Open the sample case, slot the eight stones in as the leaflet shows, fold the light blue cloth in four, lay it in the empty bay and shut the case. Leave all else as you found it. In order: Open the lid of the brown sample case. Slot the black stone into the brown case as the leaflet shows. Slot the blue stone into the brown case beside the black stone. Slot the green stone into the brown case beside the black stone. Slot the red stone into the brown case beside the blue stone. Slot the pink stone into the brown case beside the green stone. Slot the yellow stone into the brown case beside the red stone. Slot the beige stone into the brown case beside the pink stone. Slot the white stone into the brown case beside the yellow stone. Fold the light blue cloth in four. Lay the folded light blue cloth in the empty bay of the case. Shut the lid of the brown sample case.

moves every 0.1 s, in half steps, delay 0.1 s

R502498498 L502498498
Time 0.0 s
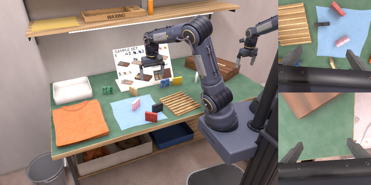C533 R678663572500600500596500530110e698562509 L516645508500600500405500470110e555560446

R502494498 L502494498
R500482498e500482502 L500480498e500482502
R500464498e498464502 L500464498e498464502
R502452500e500454500 L502452500e500456500
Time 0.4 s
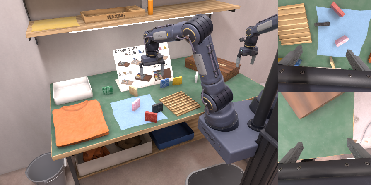C533 R678659572500600500595500530110e698558509 L515641508500600500405500470110e555556446

R502448498e501458496 L502448498e502458498
R502452498e502460498 L500450498e500460500
R500458500e498460502 L502458498e498460502
R502460500e498460502 L502462498e498460502
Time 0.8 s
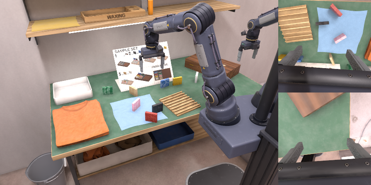C533 R678648572500600500595500530110e698549509 L516630508500600500405500470110e555547445

R502466498e499460504 L502466498e498460502
R502478498e497468507 L502478498e497466505
hold
hold
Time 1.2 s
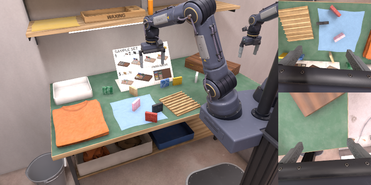C533 R678644572500600500595500530110e698543510 L516626508500600500405500470110e555540446

hold
hold
hold
B504500502
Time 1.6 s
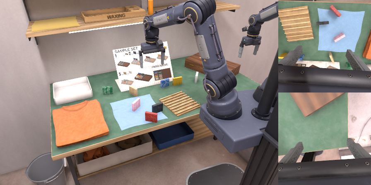C533 R678644572500600500595500530110e698543509 L516626508500600500405500470110e555541446

B517501508
B532502515
B542502520
B542502520
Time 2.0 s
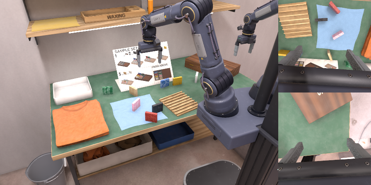C533 R669644585500600500594500534110e691543523 L509626514500600500406500466110e551541454

B532501515
B515500508
hold
hold
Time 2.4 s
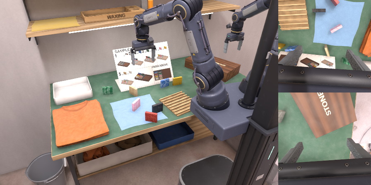C533 R662644594500600500593500536110e686542532 L504626519500600500407500463110e548541458

R500500500
hold
hold
hold
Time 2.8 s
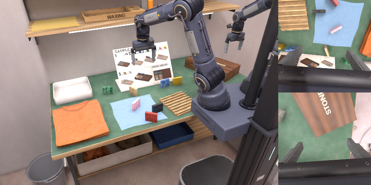C533 R661644594500600500593500536110e686543533 L504626519500600500407500463110e548541459

hold
R508514513500512500465 L492508487500508500460
R515532532498526500500 L482518474500518500460
R520550550496542501500 L472526462500526500460
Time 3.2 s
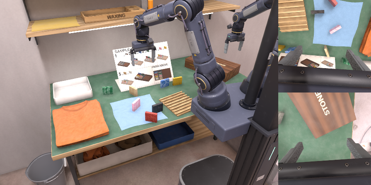C533 R663647597500600499596500527109e684544537 L502628516501600500405500470106e548541459

R526562563496554501500 L467530455500530500460
R529570572494562501500 L464536449500534500460
R529568581494564501500 L463536447500536502463
R520562590496564501500 L461536445500536502500
